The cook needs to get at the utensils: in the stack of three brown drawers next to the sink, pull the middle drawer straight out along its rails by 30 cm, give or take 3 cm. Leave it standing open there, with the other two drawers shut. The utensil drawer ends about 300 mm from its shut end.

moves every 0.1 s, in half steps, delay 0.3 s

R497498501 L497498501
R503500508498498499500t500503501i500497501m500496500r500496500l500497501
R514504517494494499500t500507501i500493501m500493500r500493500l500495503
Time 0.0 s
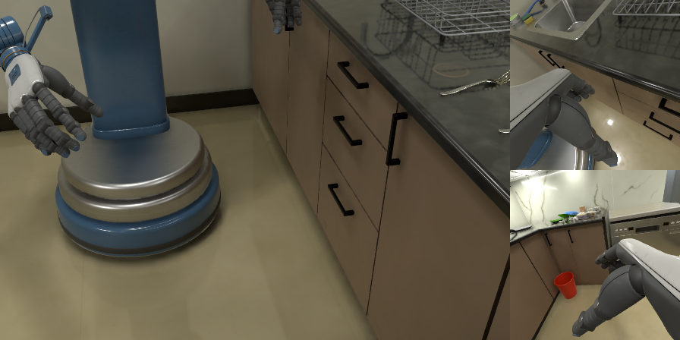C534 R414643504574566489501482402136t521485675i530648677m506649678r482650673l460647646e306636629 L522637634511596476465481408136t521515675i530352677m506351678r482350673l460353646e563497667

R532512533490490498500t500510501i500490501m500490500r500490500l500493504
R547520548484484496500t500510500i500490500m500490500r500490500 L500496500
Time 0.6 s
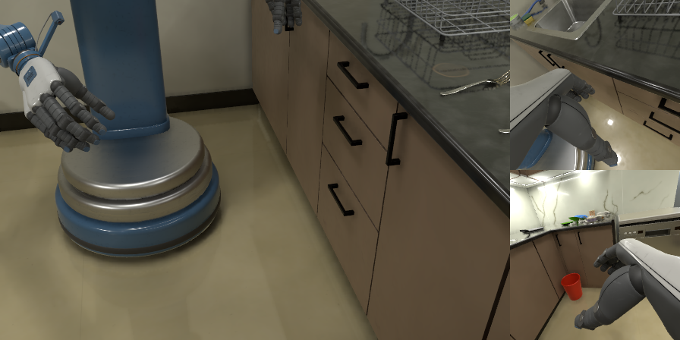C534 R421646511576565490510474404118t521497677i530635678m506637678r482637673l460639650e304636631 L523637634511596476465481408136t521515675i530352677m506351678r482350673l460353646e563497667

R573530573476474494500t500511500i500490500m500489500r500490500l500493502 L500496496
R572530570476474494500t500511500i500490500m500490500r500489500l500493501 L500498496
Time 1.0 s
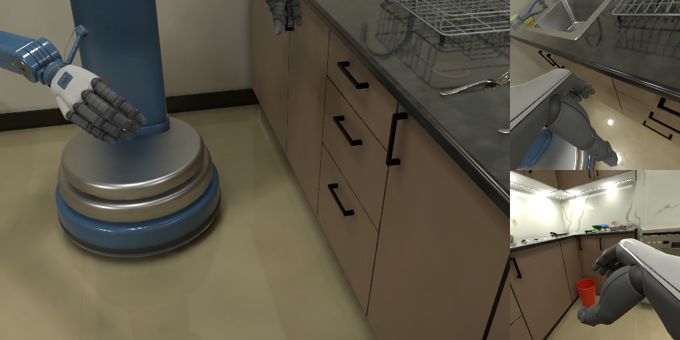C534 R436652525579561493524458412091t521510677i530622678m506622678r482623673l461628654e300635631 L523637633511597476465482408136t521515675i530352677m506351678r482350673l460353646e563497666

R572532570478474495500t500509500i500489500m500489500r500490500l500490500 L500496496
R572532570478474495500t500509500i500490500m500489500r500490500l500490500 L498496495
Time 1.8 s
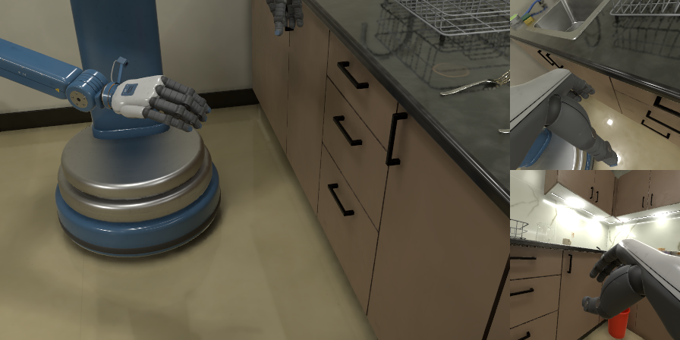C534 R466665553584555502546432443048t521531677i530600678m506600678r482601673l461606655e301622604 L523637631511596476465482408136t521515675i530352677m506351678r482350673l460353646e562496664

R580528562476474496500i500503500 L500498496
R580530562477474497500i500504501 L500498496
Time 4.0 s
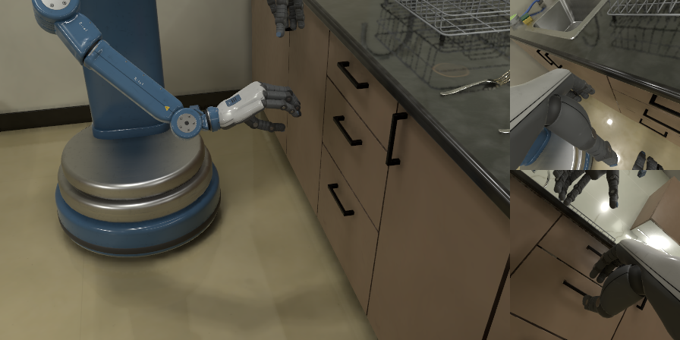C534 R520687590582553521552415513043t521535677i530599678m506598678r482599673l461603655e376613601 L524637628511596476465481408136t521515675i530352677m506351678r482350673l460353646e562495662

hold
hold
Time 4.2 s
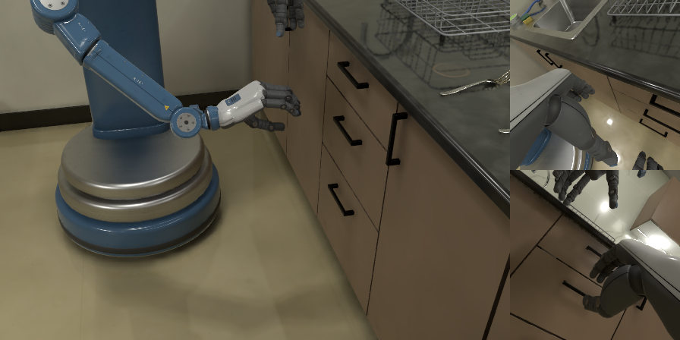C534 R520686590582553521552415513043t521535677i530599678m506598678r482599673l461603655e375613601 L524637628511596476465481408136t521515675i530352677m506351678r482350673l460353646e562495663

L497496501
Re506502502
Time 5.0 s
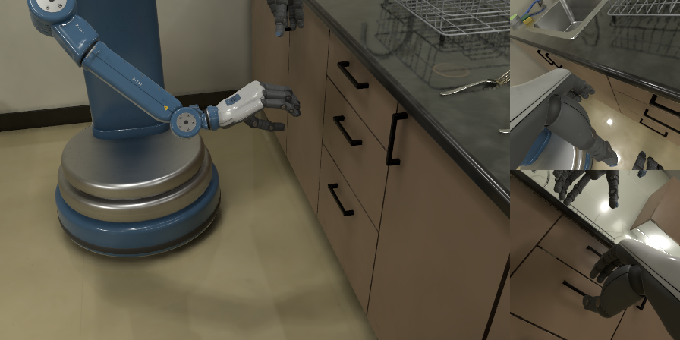C534 R520686590582553521552415513043t521535677i530599678m506598678r482599673l461603655e373614599 L524637628511597476465481408136t521515675i530352677m506351678r482350673l460353646e562496664

Re487520486 L499496502e500514515
Re486524483 Le499516517
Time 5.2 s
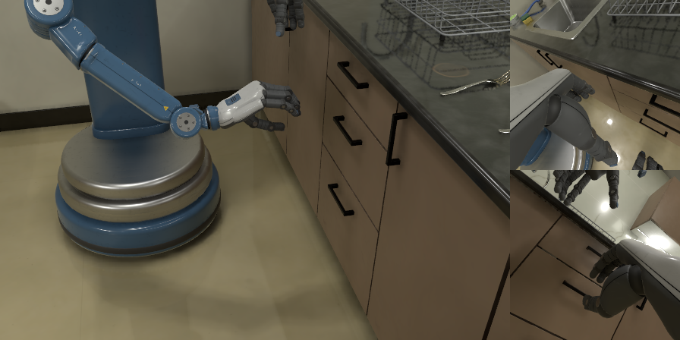C534 R520686590582554521552416513043t521535677i530599678m506598678r482599673l461603655e372616598 L524636628511596476464481408136t521515675i530352677m506351678r482350673l460353646e562497665

Re486526483 Le500518520
R497494501e486526483 Le500520520
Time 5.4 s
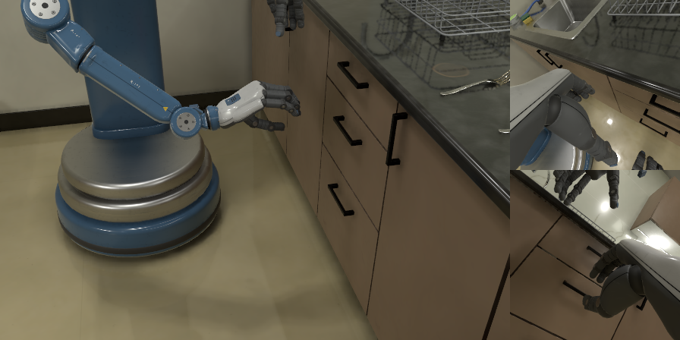C534 R520686590582554521552416513043t521535677i530599678m506598678r482599673l461603655e370618596 L524636628511596476465481408136t521515675i530352677m506351678r482350673l460353646e562498667

Re486528483 L497496501e500522522
Re486530483 Le499522523
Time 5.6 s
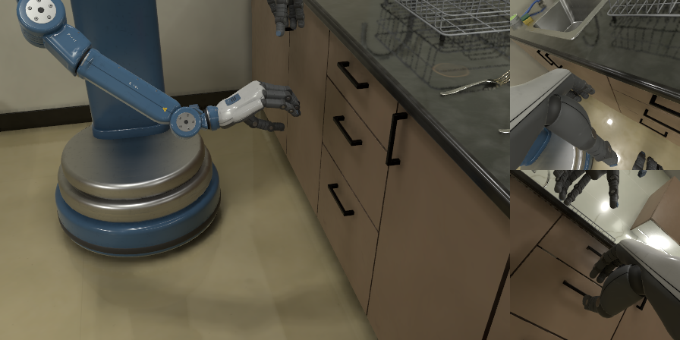C534 R520686590582554521552416513043t521535677i530599678m506598678r482599673l461603655e367620594 L524636628511597476465481408136t521515675i530352677m506351678r482350673l460353646e562499669

Re484532480 Le499524523
Re486532481 Le496526524
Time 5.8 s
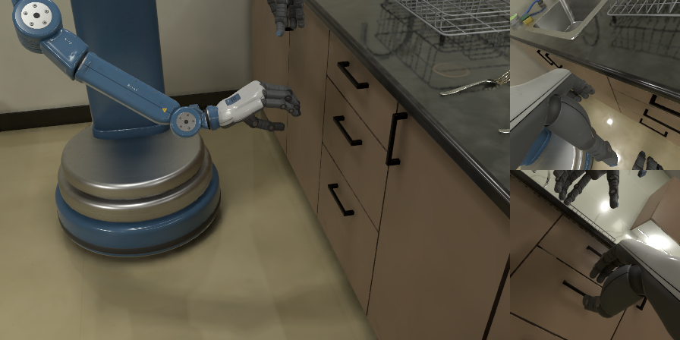C534 R520686590582554521552416513043t521535677i530599678m506598678r482599673l461603655e365623592 L524636628511596476465481408136t521515675i530352677m506351678r482350673l460353646e562501672

Re486532481 Le496526524
Re488532482 Le496528524
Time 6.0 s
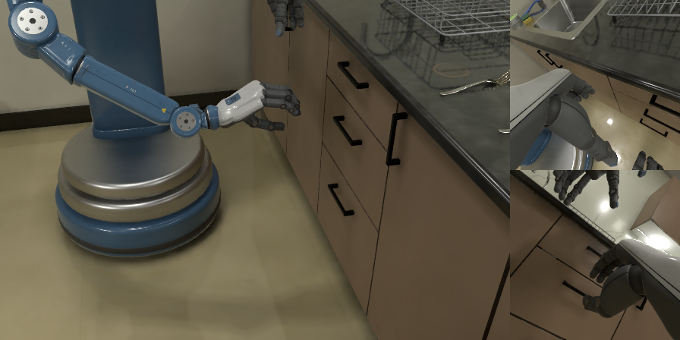C534 R520686590582554521552416513043t521535677i530599678m506598678r482600673l461603655e363626590 L524636628511597476465481408136t521515675i530352677m506351678r482350673l460353646e562503674

Re490530483 Le496528524
Re490528483 Le497528523
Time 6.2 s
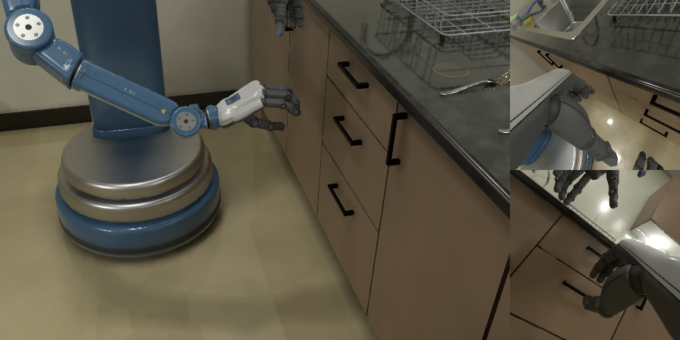C534 R520686590582554521552416514043t521535677i530599678m506598678r482600673l461603655e360629588 L524636628511597476465481408136t521515675i530352677m506351678r482350673l460353646e562506677

Re492528483 Le495526522
Re492530483 Le495526522
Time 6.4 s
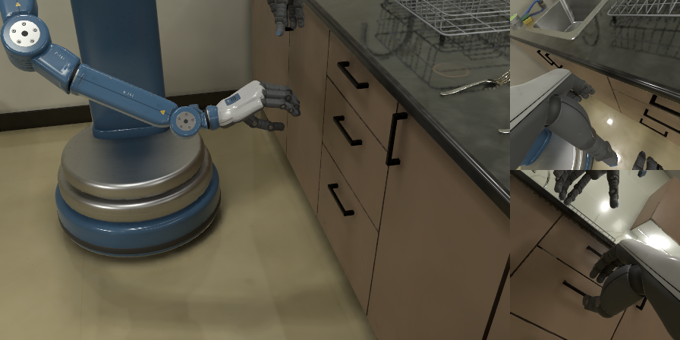C534 R520686590582554521552416514043t521535677i530599678m506598678r482599673l461603655e358632586 L524636628511597476465481408136t521515675i530352677m506351678r482350673l460353646e561508680

Re492530483 Le495528522
Re492530483 Le495530522
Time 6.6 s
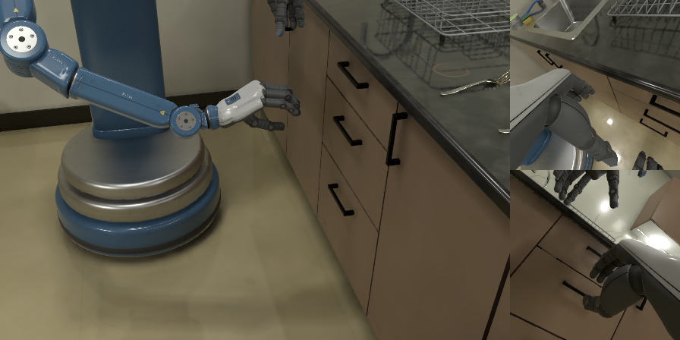C534 R520686590582554521552416513043t521535677i530599678m506598678r482599673l461603655e357635584 L524636628511596476465481408136t521515675i530352677m506351678r482350673l460353646e561511683

Re494530484 Le493530521
Re494530484 Le493530521
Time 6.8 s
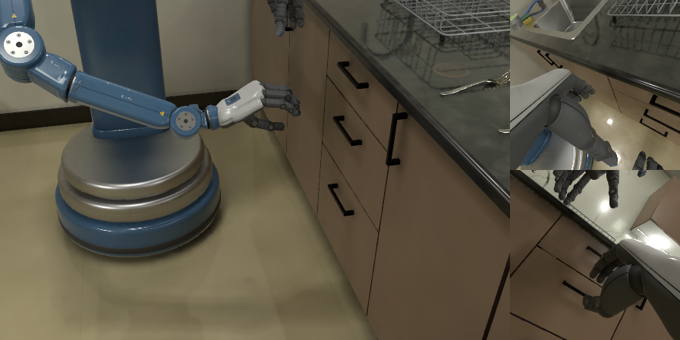C534 R520686590582554521552416513043t521535677i530599678m506598678r482599673l461603655e355638582 L524636628511596476465481408136t521515675i530352677m506351678r482350673l460353646e560514686

Re495528485 Le493530521
Re495526485 Le494530519
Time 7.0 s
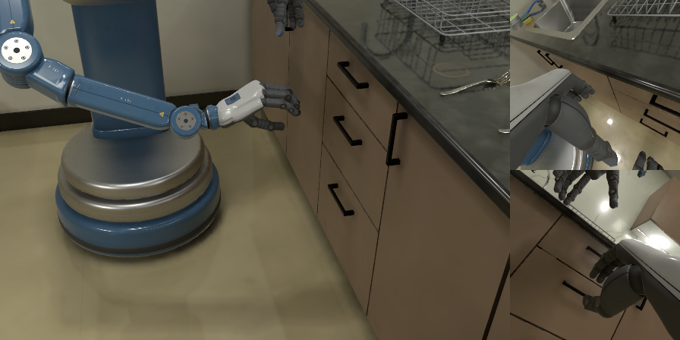C534 R520686590582554521552416513043t521535677i530599678m506598678r482599673l461603655e354641580 L524636628511597476465481408136t521515675i530352677m506351678r482350673l460353646e560517689

Re495526485 Le492530518
Re495528485 Le492530518
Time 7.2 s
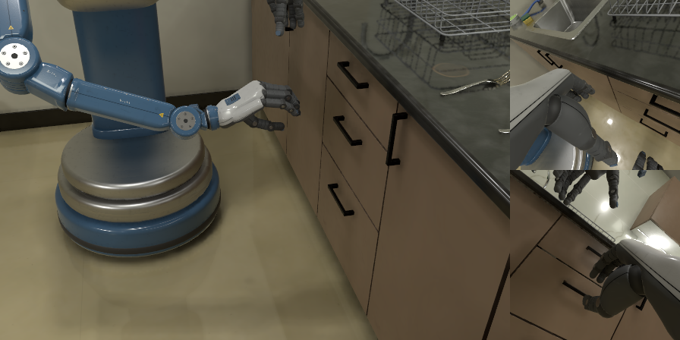C534 R520686590582554521552416513043t521535677i530599678m506598678r482599673l461603655e353644579 L524636628511596476465481408136t521515675i530352677m506351678r482350673l460353646e559520691

Re497528486 Le492532518
R499498502e497526486 Le492532518
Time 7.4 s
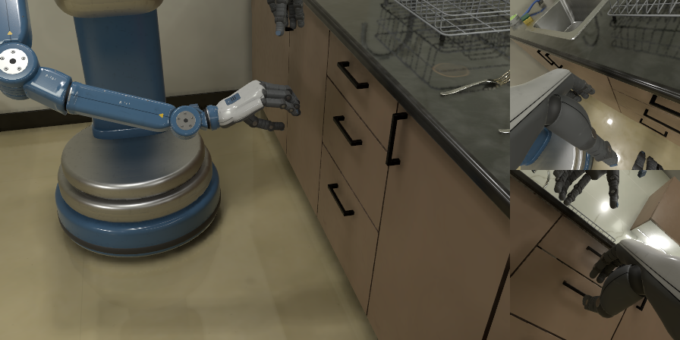C534 R520686590582554521552416514043t521535677i530599678m506598678r482599673l461603655e352647577 L524636628511596476465481408136t521515675i530352677m506351678r482350673l460353646e558522694

Re498526484 Le492532518
Re498526484 Le490532518
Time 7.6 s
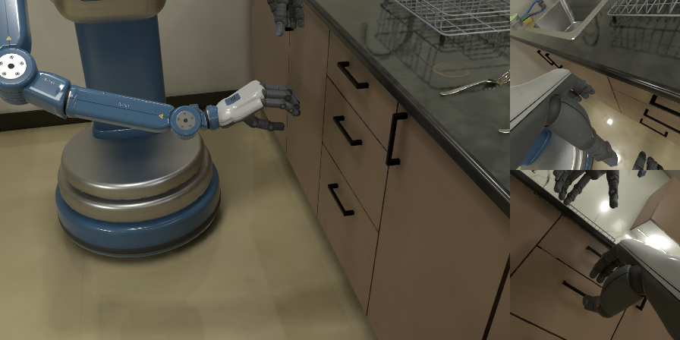C534 R520686590582554521552416513043t521535677i530599678m506598678r482599673l461603655e351650575 L524636628511597476465481408136t521515675i530352677m506351678r482350673l460353646e558525696

Re497528486 Le491532516
Re497526486 L497500503e491532516
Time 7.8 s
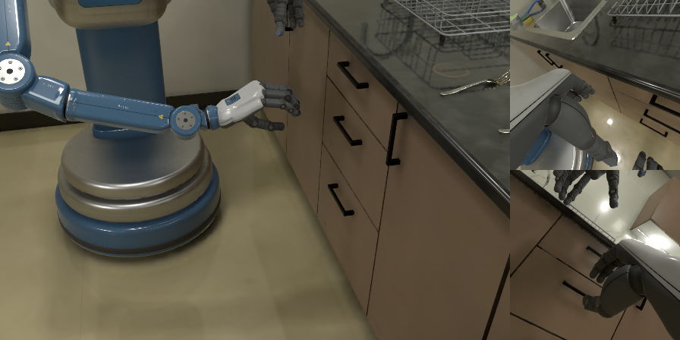C534 R520686590582554521552416513043t521535677i530599678m506598678r482599673l461603655e350652574 L524636628511597476465481408136t521515675i530352677m506351678r482350673l460353646e557528699

Re499522487 Le492530514
Re500520489 Le493526510
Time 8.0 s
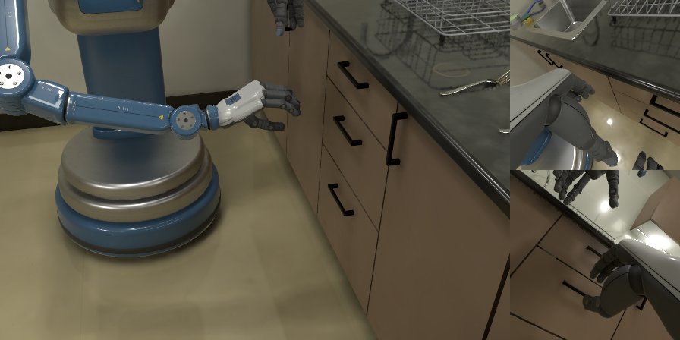C534 R520686590582554521552416513043t521535677i530599678m506598678r482599673l461603655e349655572 L524636628511596476465481408136t521515675i530352677m506351678r482350673l460353646e556532701

Re501516492 Le495522507
R497498501e501514492 Le496520505
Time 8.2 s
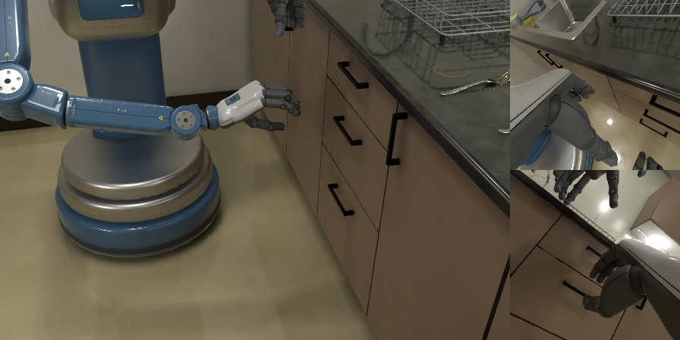C534 R520686590582554521552416513043t521535677i530599678m506598678r482599673l461603655e349658570 L524636628511596476465481408136t521515675i530352677m506351678r482350673l460353646e555535703

Re501514492 Le496520505
Re502512494 Le496518505
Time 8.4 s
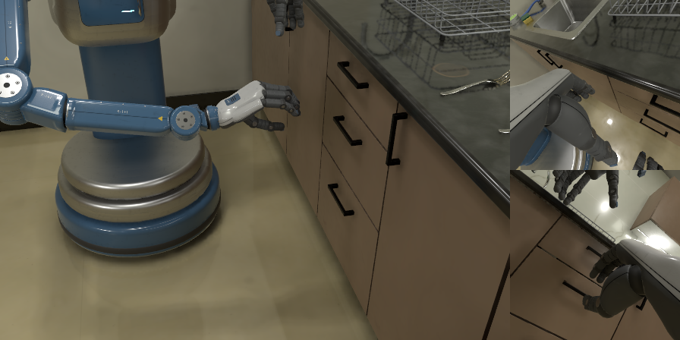C534 R520686590582554521552416513043t521535677i530599678m506598678r482600673l461603655e348660569 L524636628511596476465481408136t521515675i530352677m506351678r482350673l460353646e554537705

Re502510494 Le497514503
hold
